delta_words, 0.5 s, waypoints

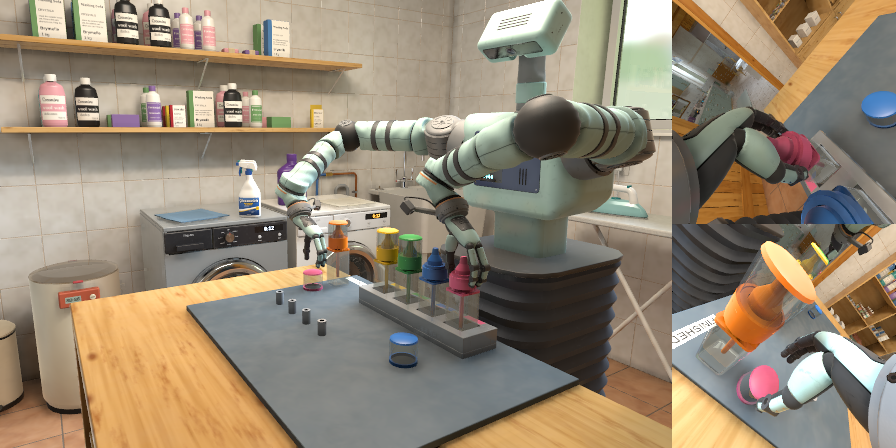R -56 335 1215, 0 100 0, 52 0 -86, 64, tips 13 1 104, 18 77 105, 4 78 105. L 240 276 884, 0 100 0, -47 0 89, 48, tips 13 -9 105, 18 -70 105, 3 -70 106. Base. Camera 1284, 0 19 98, 100 0 0

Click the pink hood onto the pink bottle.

R left 1 down 3 away 1 tipaway 0 open 1t500500500i500500500m500500500 L right 0 tipaway 0 open 12t500506500i499495500m500495500 B500500500
